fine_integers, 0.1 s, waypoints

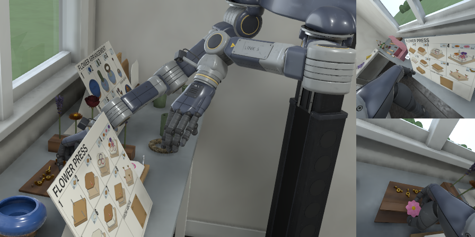R 666 -90 42, 22 16 -96, 61 -80 0, 27, tips 15 17 124, 15 74 125, 6 44 72, -10 40 64, -21 39 58. L 451 212 266, 1 -1 -100, -84 -54 0, 96, tips 15 12 123, 21 -106 124, 4 -106 125, -13 -107 122, -28 -104 102. Base. Camera 879 1170 730, -37 -85 -37, -93 36 9
66609,-9034,4214,-28712,-9686,-3992,2695,1525,1689,12417,1505,7414,12515,624,4355,7198,-974,4028,6417,-2116,3933,5782,45059,21174,26567,27514,-15042,217,9600,1501,1196,12309,2112,-10564,12424,398,-10618,12530,-1257,-10691,12154,-2815,-10436,10222,0,0,0

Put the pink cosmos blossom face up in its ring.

66609,-9034,5214,-28763,-9546,-4009,2402,1525,1807,12421,1513,7228,12499,620,4346,7194,-979,4031,6401,-2096,3975,5829,45027,21100,26614,27525,-15050,221,9600,1501,1195,12310,2112,-10562,12425,398,-10616,12531,-1257,-10692,12153,-2815,-10436,10223,19,6,2
